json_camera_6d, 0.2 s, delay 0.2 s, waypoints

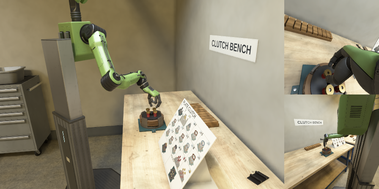R 83 73 1389, 4 94 33, 90 11 -43, 27, tips 14 25 125, 23 67 126, 6 68 125, -10 40 66. Base. Camera 646, -5 -95 -32
{"arm": {"position": [0.083, 0.073, 1.389], "rotation": [0.440, -0.314, 0.841, 0.897, 0.107, -0.430], "gripper": 0.027, "thumb": [0.014, 0.025, 0.125], "index": [0.023, 0.067, 0.126], "middle": [0.006, 0.068, 0.125], "ring": [-0.010, 0.040, 0.066]}, "base": [0.000, 0.000, 0.000]}

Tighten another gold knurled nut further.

{"arm": {"position": [0.083, 0.073, 1.390], "rotation": [0.415, -0.318, 0.853, 0.909, 0.094, -0.407], "gripper": 0.027, "thumb": [0.014, 0.025, 0.125], "index": [0.023, 0.068, 0.126], "middle": [0.006, 0.068, 0.125], "ring": [-0.010, 0.040, 0.066]}, "base": [0.000, 0.000, 0.000]}
